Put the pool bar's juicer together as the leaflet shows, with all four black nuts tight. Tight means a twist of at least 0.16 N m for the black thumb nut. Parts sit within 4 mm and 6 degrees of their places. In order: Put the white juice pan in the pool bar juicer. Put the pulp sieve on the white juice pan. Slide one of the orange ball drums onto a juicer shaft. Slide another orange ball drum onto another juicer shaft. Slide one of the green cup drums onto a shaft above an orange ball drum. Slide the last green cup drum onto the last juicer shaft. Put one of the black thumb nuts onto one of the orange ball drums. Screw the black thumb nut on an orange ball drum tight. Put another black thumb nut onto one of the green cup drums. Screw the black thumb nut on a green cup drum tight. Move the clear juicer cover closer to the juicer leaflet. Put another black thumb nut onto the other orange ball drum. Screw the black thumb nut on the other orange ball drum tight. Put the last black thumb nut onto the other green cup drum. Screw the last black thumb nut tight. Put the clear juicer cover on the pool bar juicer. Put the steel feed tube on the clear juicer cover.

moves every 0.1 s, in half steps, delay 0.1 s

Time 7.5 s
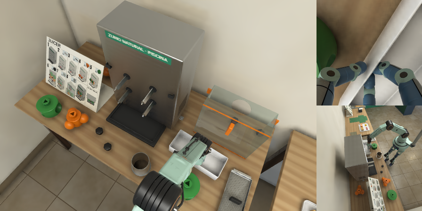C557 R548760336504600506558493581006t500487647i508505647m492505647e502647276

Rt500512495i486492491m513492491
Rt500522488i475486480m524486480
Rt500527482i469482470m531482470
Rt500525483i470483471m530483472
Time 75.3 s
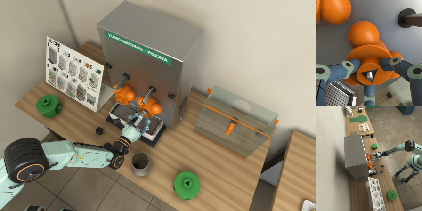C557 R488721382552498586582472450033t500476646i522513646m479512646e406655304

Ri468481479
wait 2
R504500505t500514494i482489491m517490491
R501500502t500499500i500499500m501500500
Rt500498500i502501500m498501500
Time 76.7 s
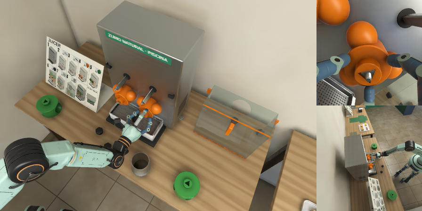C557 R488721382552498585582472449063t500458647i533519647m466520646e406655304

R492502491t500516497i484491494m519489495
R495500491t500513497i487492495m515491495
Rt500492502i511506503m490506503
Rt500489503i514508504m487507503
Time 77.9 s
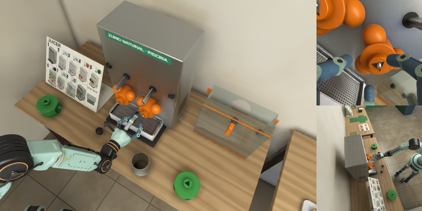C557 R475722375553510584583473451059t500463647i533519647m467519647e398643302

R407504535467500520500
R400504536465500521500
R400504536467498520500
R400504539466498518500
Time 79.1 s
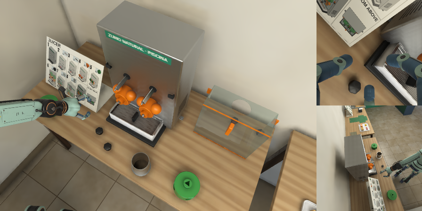C557 R409727399532580552594479474059t500463647i532519647m467519647e359622306

R401508537470494517500
R404506538472492516500
R405506539473492514500
R407508538472492513500
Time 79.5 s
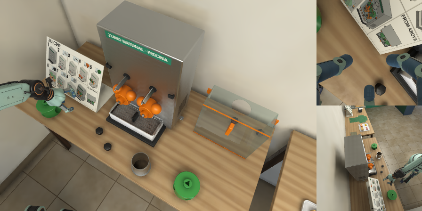C557 R387729407520592534597485483059t500463647i532519647m467519647e354627313

R407508538472492513500
R407508538473492514500
R407510538475492513500
R407512538477492513500
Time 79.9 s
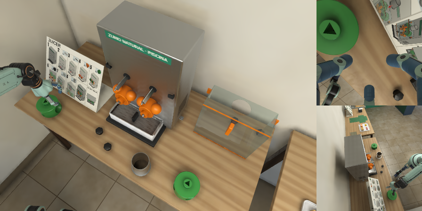C557 R366731414509599514599492492059t500463647i532519647m467519647e349638325

R416520533482492512500
R445540522488494507500
R479556509495498504500
R493540504
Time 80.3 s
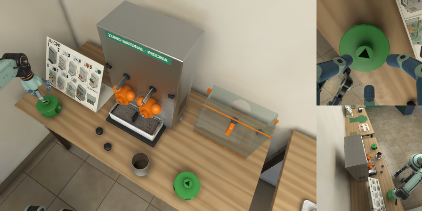C557 R348736421501600500600499498059t500463647i532519647m467519647e344654335

R498512501
hold
R502500499
R502504499
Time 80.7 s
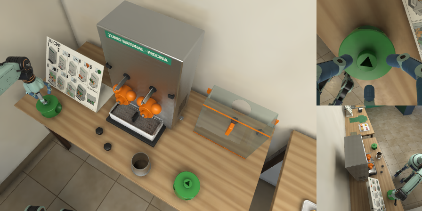C557 R347742421500600500600500498059t500463647i532519647m467519647e344657337

R498518494
R497532490
R498532494
R499528498
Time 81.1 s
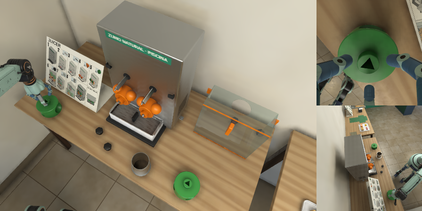C557 R347746420500600500600500498059t500463647i532519647m467519647e344657337

R499528498
R500524500
R500514500
hold
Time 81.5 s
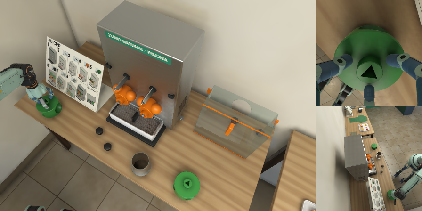C557 R346751419500600500600500498059t500463647i532519647m467519647e344659337

hold
Rt500512500i489494500m511493500
hold
R502504499498500501500t500513500i489493500m511493500
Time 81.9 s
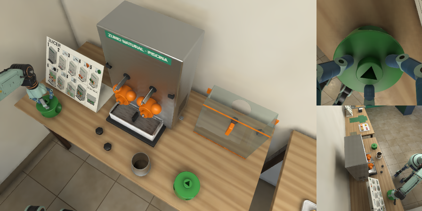C557 R346751419500600500600500498043t500471647i526515647m474515647e344659337

Rt500506498i493495497m508496497
Rt500516493i481489490m519489490
Rt500525487i470482481m529484481
Rt500527486i468481479m531482479
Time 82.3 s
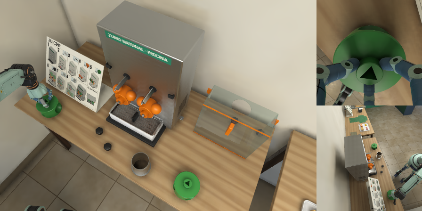C557 R346752419499600500600501498034t500475646i522513646m479512646e344659337

hold
hold
R502458499503502500500
R506418498507504502500
R512410493515508503500
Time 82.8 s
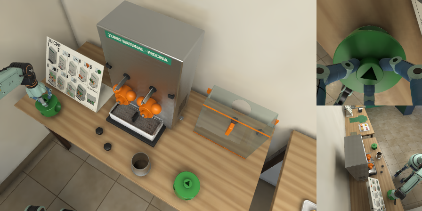C557 R347746420499600502600501497033t500476646i522513646m479512646e344657336

R517424489525512505500
R517444489529514507500
R520458489531516506500
R520466489529516504500
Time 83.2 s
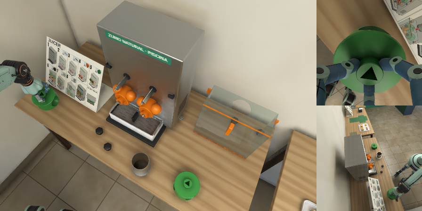C557 R350731418496598521599507488033t500476646i522513646m479512646e346639326

R517470489529516504500
R518472490531516503500
R518472488531516500500
R517472489531516500500
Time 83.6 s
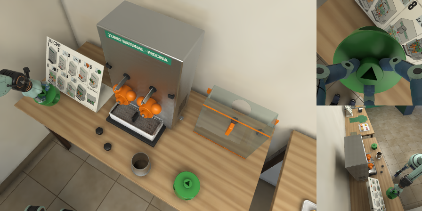C557 R355724416499589546596514477033t500476646i522513646m479512646e347624312

R515472490531516500500
R518472490531518500500
R518470490530518499500
R518472488530516496500
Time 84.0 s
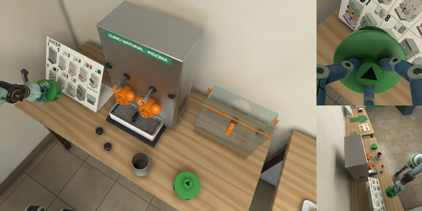C557 R359718415505577563593520469033t500476646i522513646m479512646e347619306

R517472489533516496500
R518472490533518496500
R519472492532518495500
R521472491533518493500
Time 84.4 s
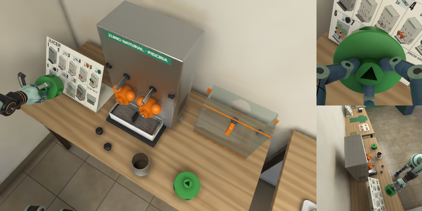C557 R364711413518557580588526461033t500476646i522513646m479512646e345615299

R518470490533518493500
R516470492534518490500
R518470493532518489500i470480479m530483480
R519472492532518489500
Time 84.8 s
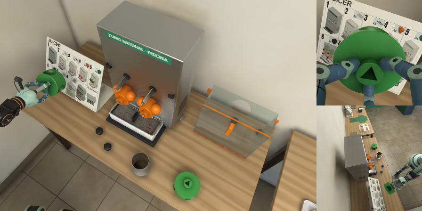C557 R368705411531538587585530457033t500476646i522513646m479512646e344615299

R518474493531518487500
R518474493531518487500
R520472496533518486500
R525478511528514487500
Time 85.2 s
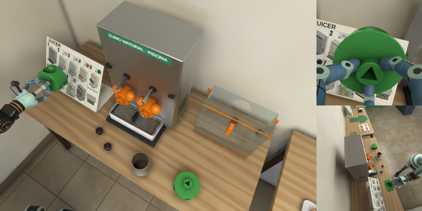C557 R373698409546514588582533453033t500476646i522513646m479512645e343617303

R529482525520512489500
R519490520511508494500
R505496506506502498500
hold
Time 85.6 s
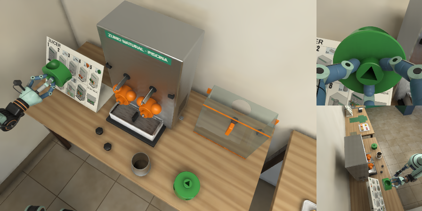C557 R378695413552500585580534451033t500476646i522513646m479512645e343622310

hold
hold
B499498500
B497494500
B495489500
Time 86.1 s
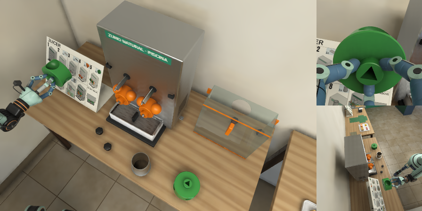C557 R378695413552500585580534451033t500476646i522513646m479512645e344623310

R503498497 B493484500
B491480500
B489476500
B488473500
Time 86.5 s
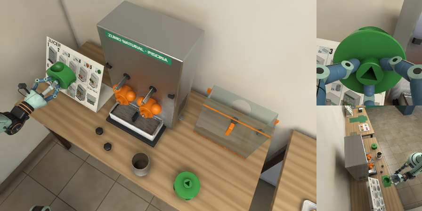C557 R385695408552500585580534451033t500476646i522513646m479512645e350623306

B487471500
B485468500
B484466500
B484464500
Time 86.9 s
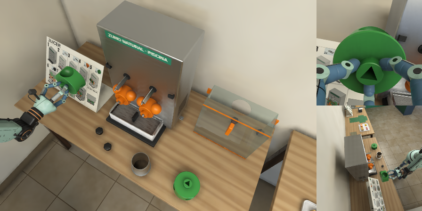C557 R398695401552500585580534451033t500476646i522513646m479512645e362623299

B484463500
B483463500
Rt500526486i470480479m529483481 B483464500
B483464500
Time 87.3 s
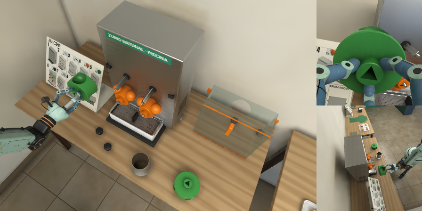C557 R413695391552500585580534451033t500476646i522513646m479512645e377623290

B484465500
B485466500
B486469500
B487472500
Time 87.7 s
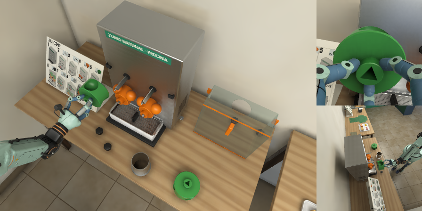C557 R428695383552500585580534451033t500476646i522512646m479512645e392623281

B488475500
B490480500
B492483500
B495487500
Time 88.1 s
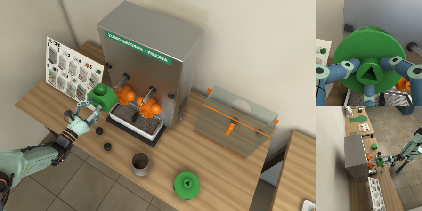C557 R438695376552500585580534451033t500476646i522512646m479512645e402623274

B497492500
B498496500
hold
hold
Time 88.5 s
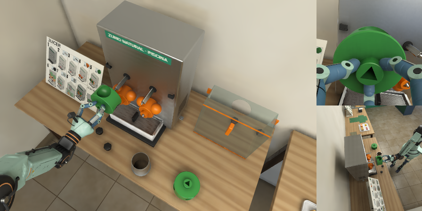C557 R440695375552500585580534451033t500476646i522512646m479512645e406623272

hold
hold
hold
R512498511503500500500
R522498523504500499500
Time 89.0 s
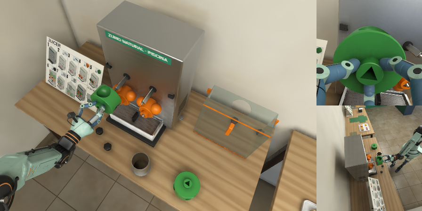C557 R440695375552500585580534451033t500476646i522512646m479512645e406623272

R522500526
R515500521
R511498517502500499500
R511496517i470479479m528482482
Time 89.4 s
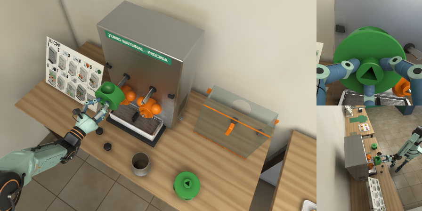C557 R444695380552498585580535452033t500476646i522512646m479512645e408625275

R511498520
R511500517
R508500509
hold
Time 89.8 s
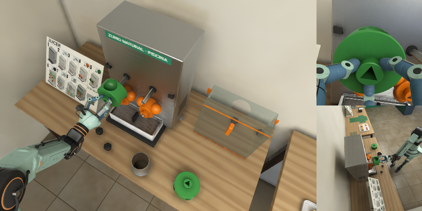C557 R447695384552498585580535452033t500476646i522512646m479511645e409627277

R500498500
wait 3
R499498498
R499496498
hold
R499498498t501527485
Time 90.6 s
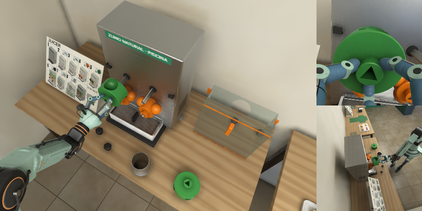C557 R447694384552498585580535452033t500476646i522512646m479511645e409627277

hold
hold
R512498521
R527498542
R532498551
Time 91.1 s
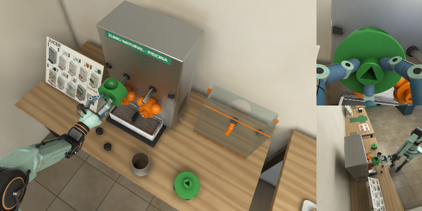C557 R448694386552498585580535452032t500476646i522512646m479511645e409628278

R531498547
R525498539
R520498530t501526486i470479478m528483483
R516498523
